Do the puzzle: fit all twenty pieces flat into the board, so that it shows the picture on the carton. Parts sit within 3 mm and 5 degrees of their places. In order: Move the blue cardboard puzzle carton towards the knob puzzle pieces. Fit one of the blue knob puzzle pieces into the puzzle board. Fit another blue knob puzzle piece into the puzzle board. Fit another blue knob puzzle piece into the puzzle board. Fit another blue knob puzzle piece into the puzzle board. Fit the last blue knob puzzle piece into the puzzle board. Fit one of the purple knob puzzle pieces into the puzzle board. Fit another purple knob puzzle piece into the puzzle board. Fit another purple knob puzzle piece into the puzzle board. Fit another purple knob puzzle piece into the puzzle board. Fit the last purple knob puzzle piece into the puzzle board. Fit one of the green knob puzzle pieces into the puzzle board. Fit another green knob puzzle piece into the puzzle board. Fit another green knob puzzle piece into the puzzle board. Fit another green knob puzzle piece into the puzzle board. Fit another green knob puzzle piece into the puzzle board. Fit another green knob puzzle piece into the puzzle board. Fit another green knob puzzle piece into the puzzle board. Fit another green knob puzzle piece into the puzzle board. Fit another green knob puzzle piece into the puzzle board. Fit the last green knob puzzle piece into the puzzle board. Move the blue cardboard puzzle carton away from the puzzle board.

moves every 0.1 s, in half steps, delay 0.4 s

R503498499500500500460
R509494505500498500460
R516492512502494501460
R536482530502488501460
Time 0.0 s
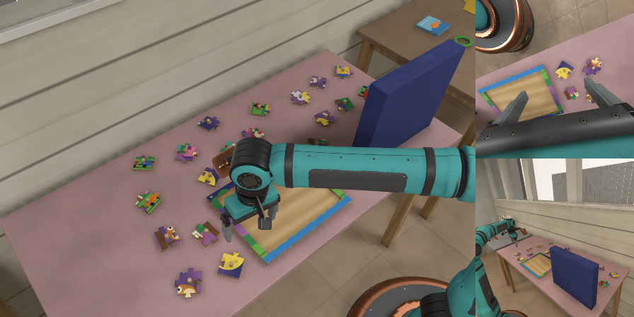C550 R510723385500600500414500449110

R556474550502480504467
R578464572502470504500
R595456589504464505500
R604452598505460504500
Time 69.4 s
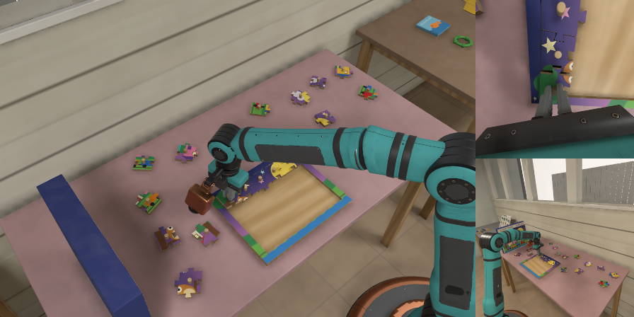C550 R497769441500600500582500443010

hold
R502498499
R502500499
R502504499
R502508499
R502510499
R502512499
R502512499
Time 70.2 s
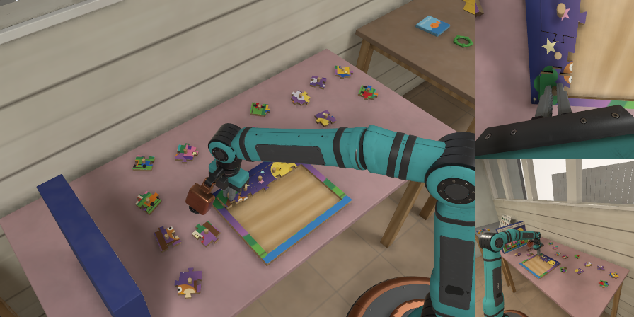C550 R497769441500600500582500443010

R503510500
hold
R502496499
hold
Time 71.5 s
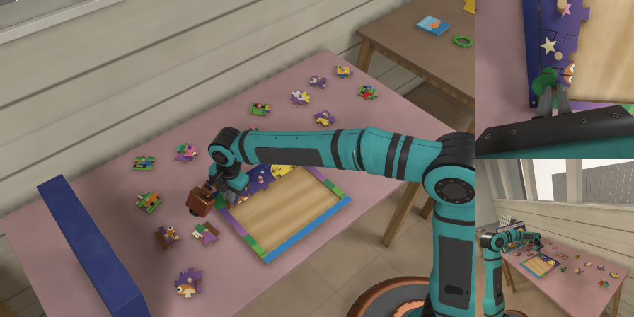C550 R497772441500600500582500443010

R504488499
R504476499
R512458511
R526442526500502500500
R551442552500504500500
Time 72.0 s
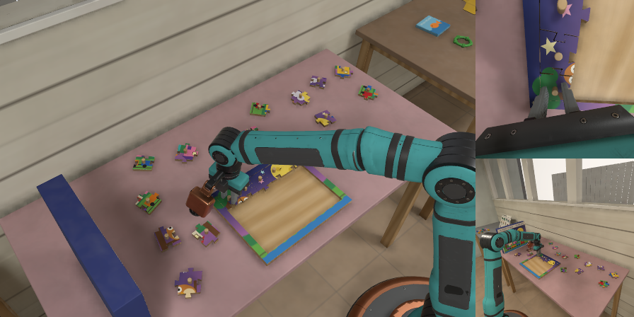C550 R497772441500600500582500443026

R578456580
R600474603500506500500
R611486617500506500500
R618492622500506500500
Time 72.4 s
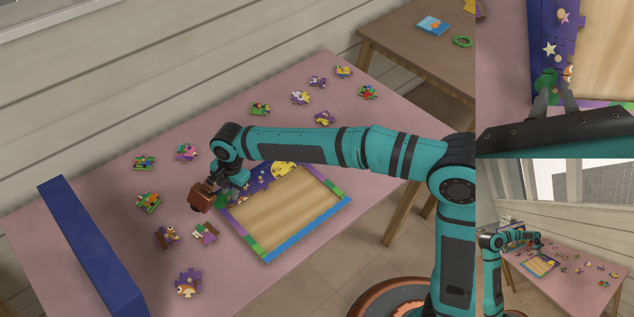C550 R498767442500600500582500443026

R621496625502506499500
R620498625502506499500
R619498625502506499500
R619498625502506499500
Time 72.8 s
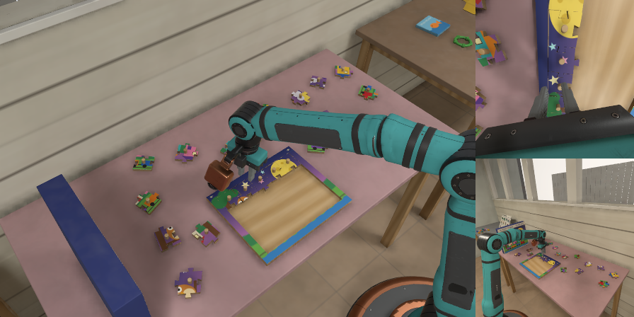C550 R512761457499600500580500440026

R621498626502506499500
R621498626502506499500
R620498627502506499500
R620500627502506499500
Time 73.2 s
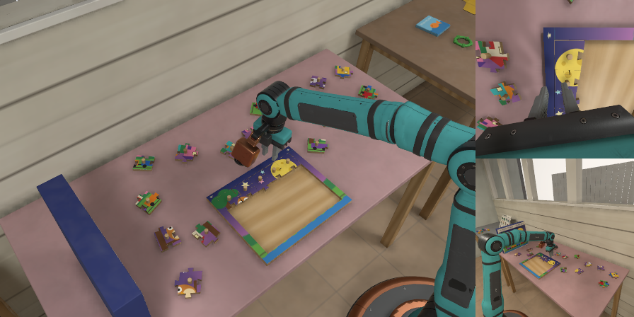C550 R531761478499600499578500438026

R621502626502506499500
R614508619502506499500
R604520608501506499500
R581528584
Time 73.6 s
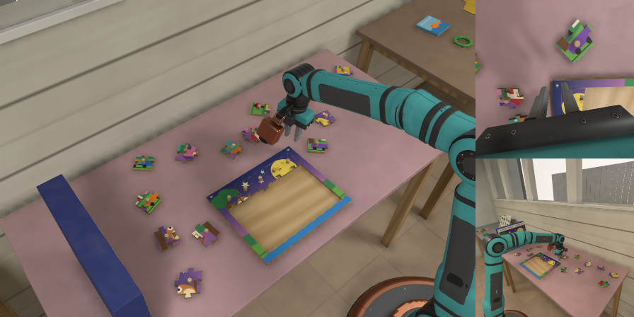C550 R550761498499600499576500435026

R555530558
R531524531
hold
R504504504
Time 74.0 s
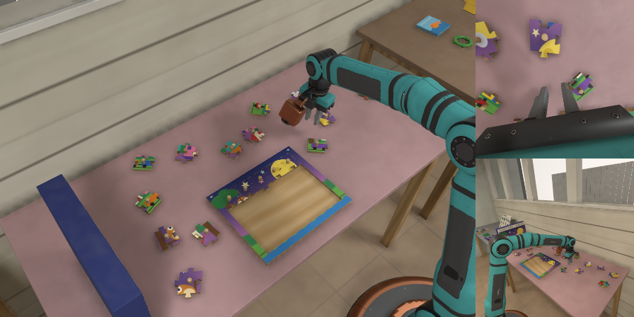C550 R569762518499600499574500433026

hold
hold
hold
hold
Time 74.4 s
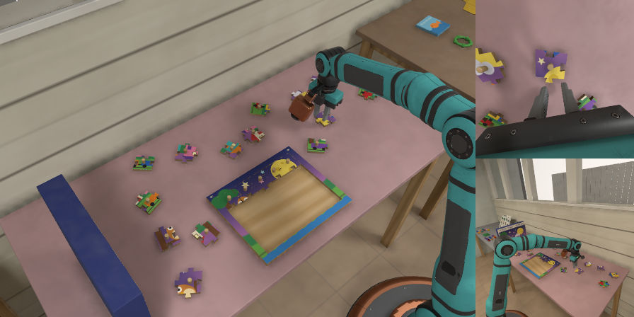C550 R576767525499600500573500432026

hold
R500498497
R497498497
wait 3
R501498499
R507500505
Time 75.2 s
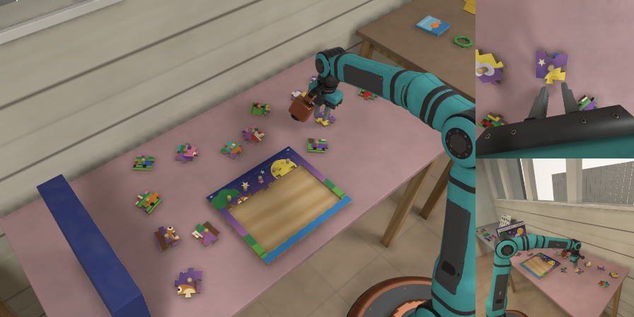C550 R576767526500600500573500432026

R517504512
R529516525
R538526535
R536532532
R527528524
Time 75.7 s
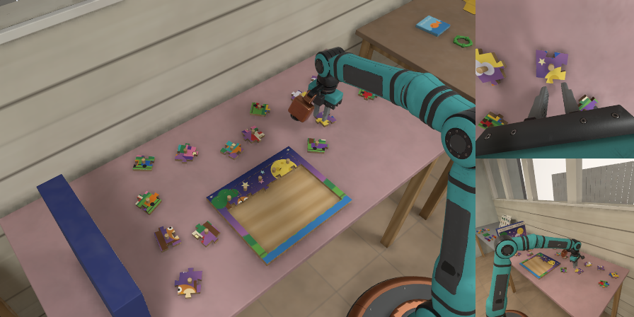C550 R576767526500600500573500432026

hold
R507506504
hold
R500498500501500499474
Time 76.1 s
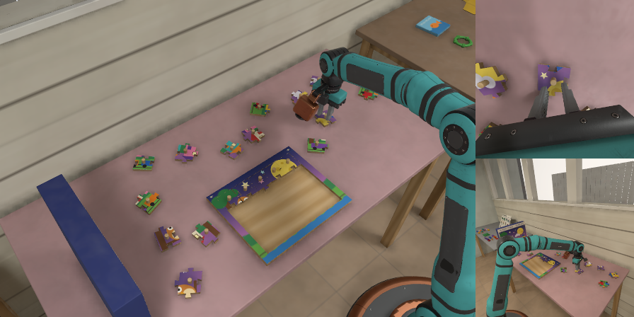C550 R581771531499600500573500432026

hold
R500498497
R500498497
hold
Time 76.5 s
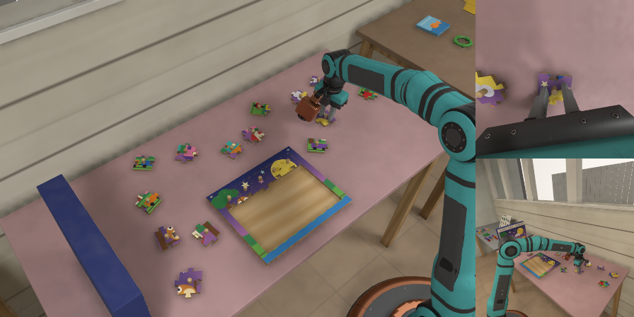C550 R583773532500600500573500432026

hold
hold
hold
R500486497
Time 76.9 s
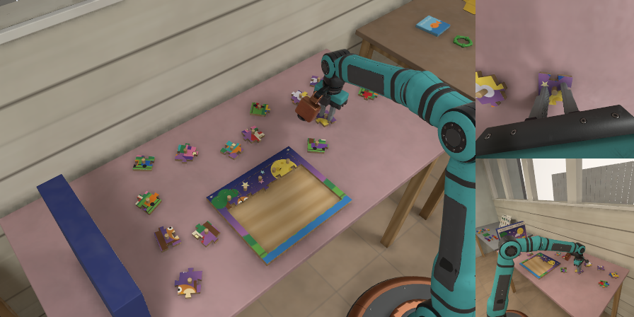C550 R583773532500600500573500432014

R499470496500502500500
R496446490500506500500
R492430480500512500500
R483434461500524500500
R474448439500536500500
R464470416500550500500
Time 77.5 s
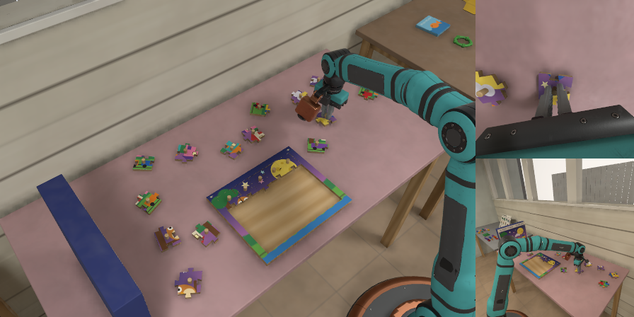C550 R583772532500600500573500432010

R457482400500558500500
R452488390499566502500
R450492385499568502500
R450496384499568502500
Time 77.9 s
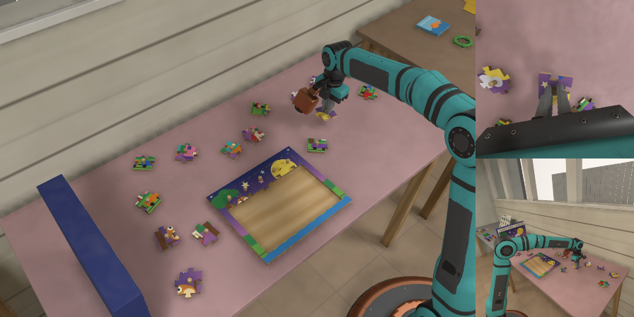C550 R580762527500600500565500424010

R451496384500568500500
R450496384500568500500
R449496385500568502500
R451496387500568502500
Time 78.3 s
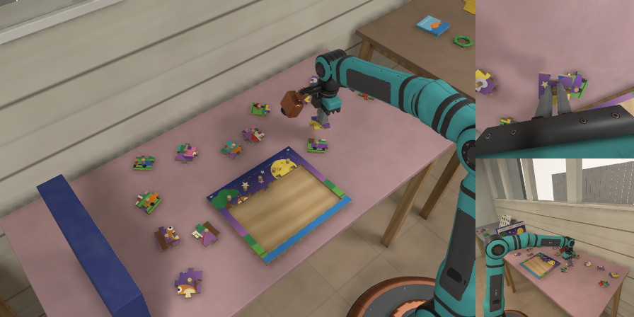C550 R573760511500600500534500406010

R452498388500568502500
R453500393500566500500
R457506399498560500500
R466522419498548501500
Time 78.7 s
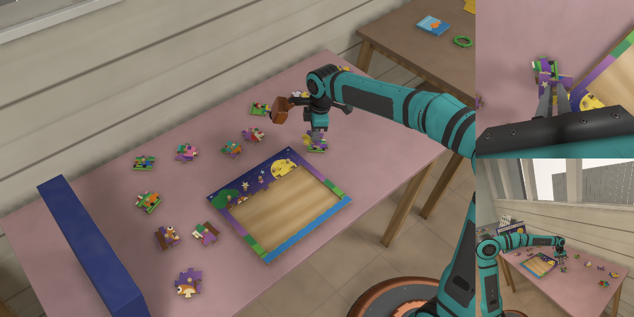C550 R564760492501600500496500400010

R476538441499536503500
R486544465501522502500
R493540481
R499526491500504500500
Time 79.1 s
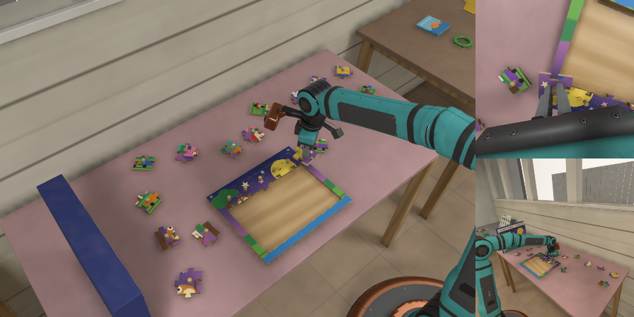C550 R557760474501600500459501409010

hold
hold
hold
hold
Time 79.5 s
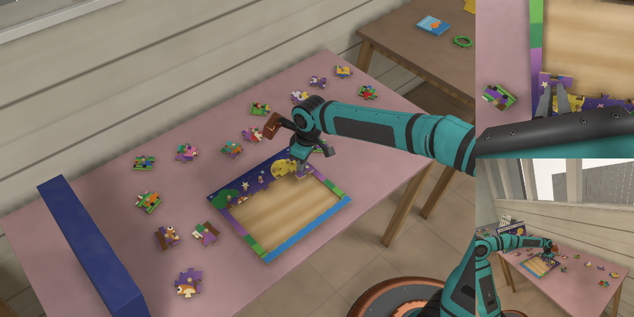C550 R553767466500600500445500417010

hold
hold
R503496501
hold
hold
R502498499
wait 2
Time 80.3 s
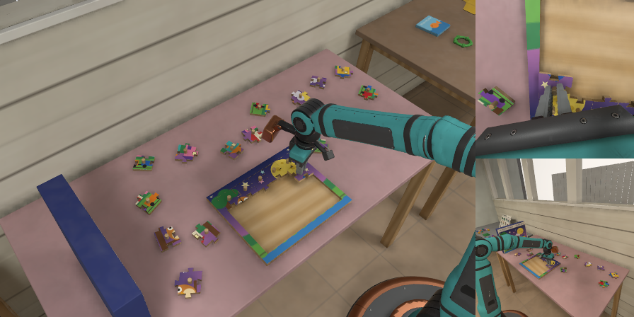C550 R553769466500600500445500417010

hold
R501500497
R501502497
R501506497
R502510499
R502512499
R502512499
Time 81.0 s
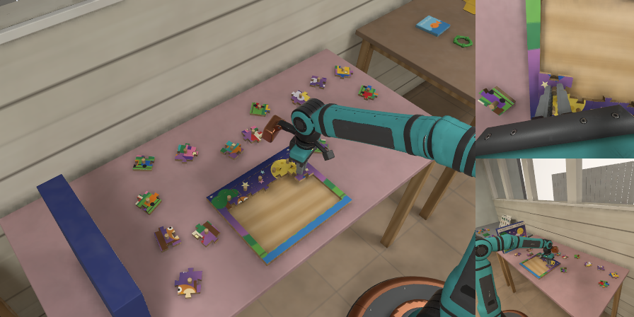C550 R553769466500600500445500417010

R502512499
R502510499
hold
R502498499
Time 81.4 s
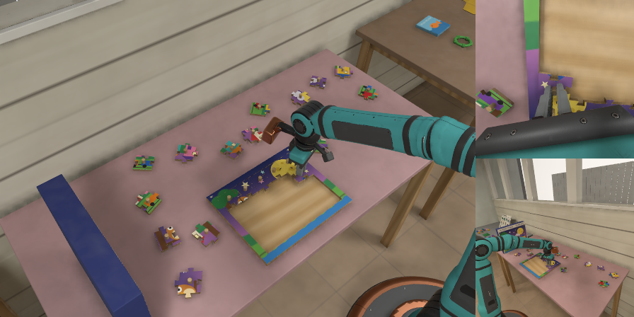C550 R553771466500600500445500417010

hold
hold
hold
hold
hold
R502498499500500500516
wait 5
R502496499
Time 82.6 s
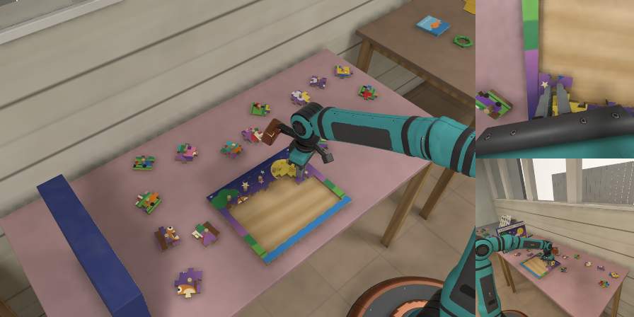C550 R553772466500600500445500417010

R503486501
R502472503
R503454515500504500500
R504442531500510500500
R506446563500518500500
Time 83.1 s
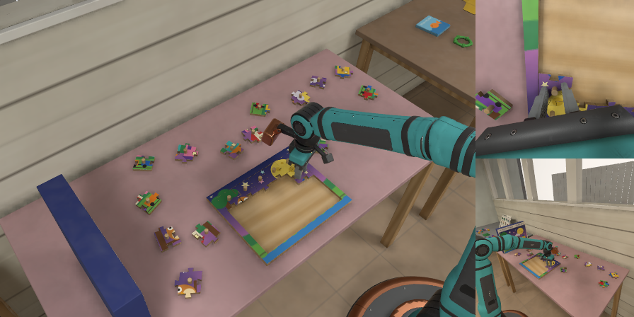C550 R553772466500600500445500417026

R510458595500526500500
R513476627500534500500
R515488644500540500500
R517494653500542500500
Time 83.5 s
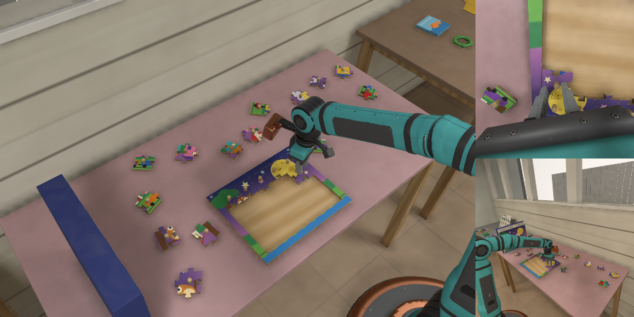C550 R553766468500600500443500418026

R516496656501542501500
R517498658503542500500
R517498659503542500500
R516498658501544498500
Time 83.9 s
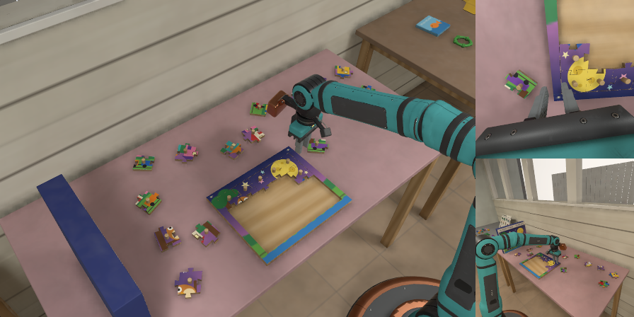C550 R555761486500600499430500429026

R516498658501544498500
R516498658501542498500
R515498658503542499500
R515500658502542501500
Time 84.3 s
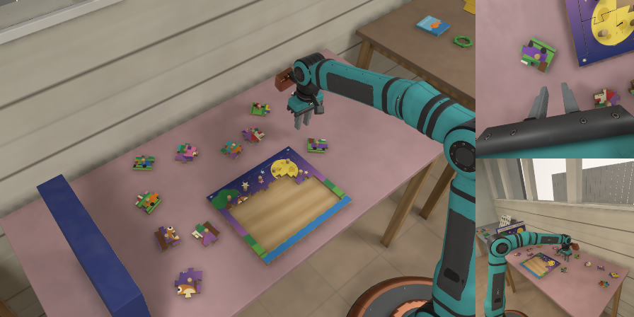C550 R557761512500600500415499448026

R516504656502542501500
R515514642502538500500
R512524622502534500500
R508528586502524500500
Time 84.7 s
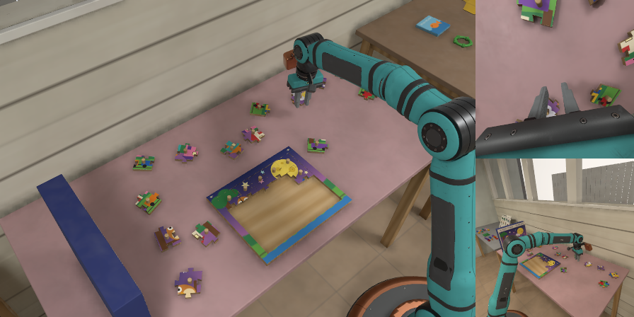C550 R560761538500600499405500470026

R506528555502516500500
R503518526
hold
hold
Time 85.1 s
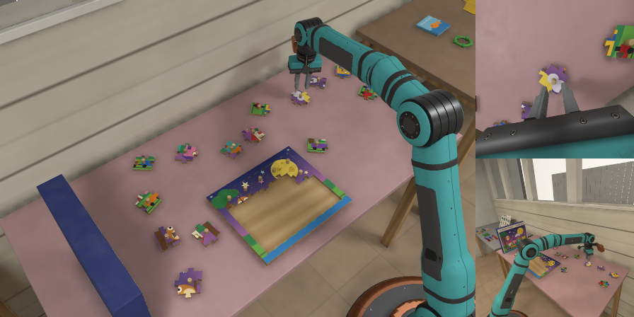C550 R562763562500600500400500492026

hold
hold
hold
R498498498
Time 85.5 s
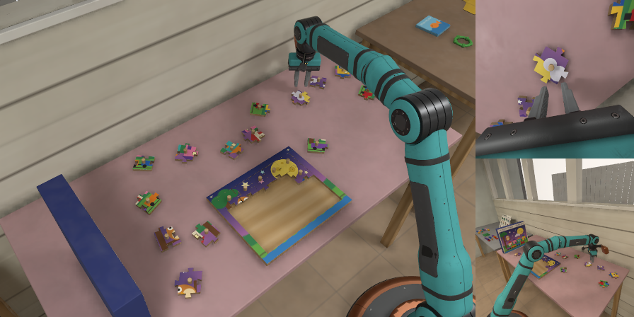C550 R563767570500600500400500499026

hold
R498498496
hold
hold
R500496498
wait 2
R498500490
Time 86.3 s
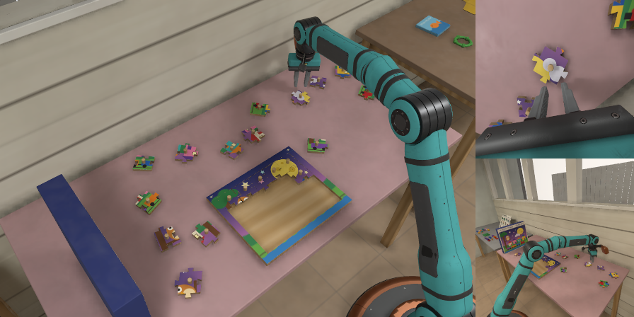C550 R563767569500600500400500499026

R498504478
R498514460
R500522448
R500528450
R500528462
R500518478
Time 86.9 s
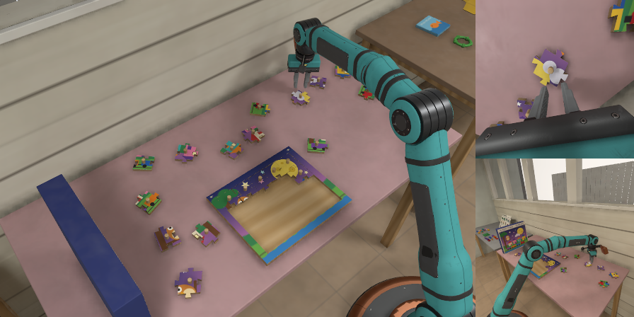C550 R562768568500600500400500499026

hold
hold
R500498498500500500474
R500496498
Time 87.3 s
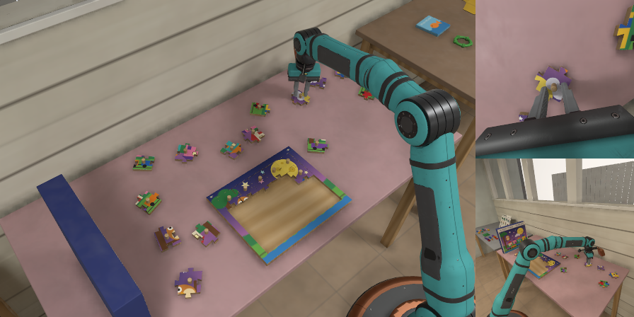C550 R562772561500600500400500499026

hold
hold
hold
hold
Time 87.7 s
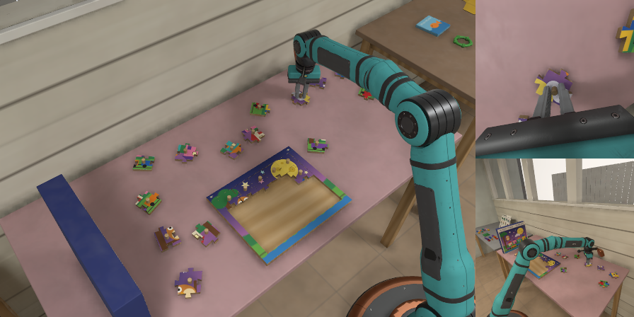C550 R562773560500600500400500499011

R500486498
R500470496
R498448486500496500500
R494432470500490500500
R489434442500478500500
R482446414500466500500
R476468385500454500500
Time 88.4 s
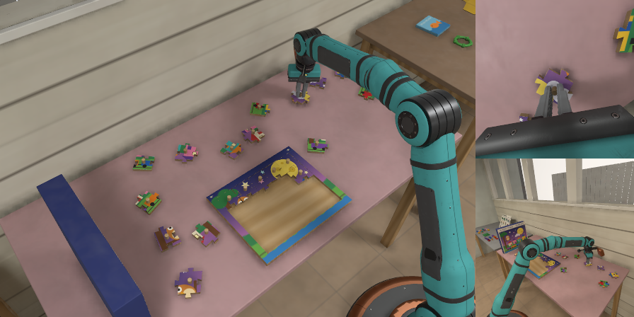C550 R562771560500600500400500499011

R472480364500448500500
R471488353500444500500
R469492347498442500500
R470494348498440499500
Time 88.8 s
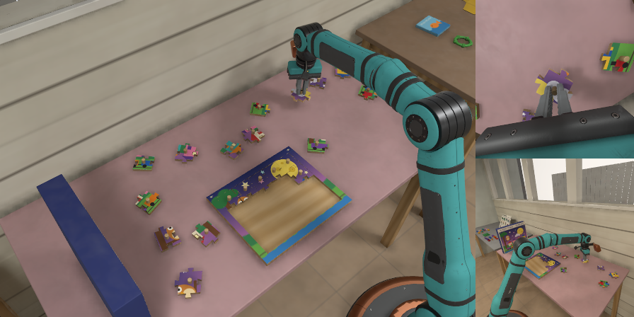C550 R560761550500600500401500486011

R471496347498440499500
R470496347500442500500
R470496347499442502500
R469496347499442502500
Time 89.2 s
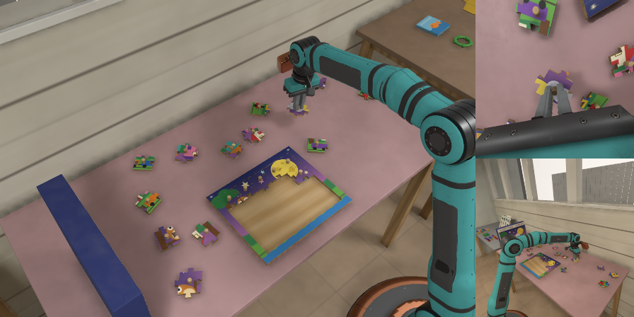C550 R555760527500600501410500455011

R470496348499440501500
R469496348499440501500
R472498349498442501500
R472502353498444501500
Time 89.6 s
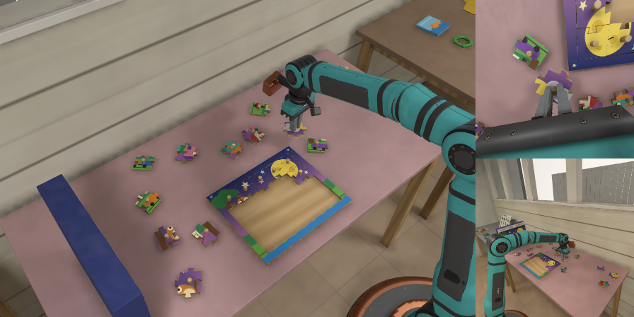C550 R550760502500600501430501428011

R472506362498446501500
R477522386498456501500
R483536415498466501500
R491544449
